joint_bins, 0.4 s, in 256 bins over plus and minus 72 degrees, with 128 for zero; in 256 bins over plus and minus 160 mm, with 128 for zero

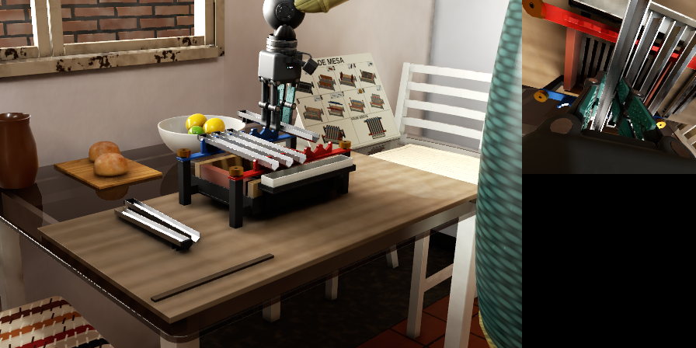R joints 126 43 41 100 -69 -62 -132, 781 -298 214, 6 0 -100, 12 99 1, 22. Torso joints 627. Base. Camera -75 756 515, 62 -73 -30, -76 -65 2

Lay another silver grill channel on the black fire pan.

125 127 126 128 127 132 129 0 128 128 128 128
